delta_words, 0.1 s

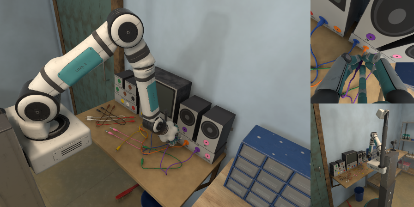R 153 721 790, 51 72 48, 50 20 -84, 17, tips 0 -16 147, 14 -5 146, 9 13 147, -9 15 147, -17 -6 147. Base. Camera 853, 4 55 83, 100 -7 0

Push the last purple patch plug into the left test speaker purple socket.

R right 17 up 6 away 24 ccw 2 close 15t500500499i500500500m500500500r501488495l508509495 B500500500
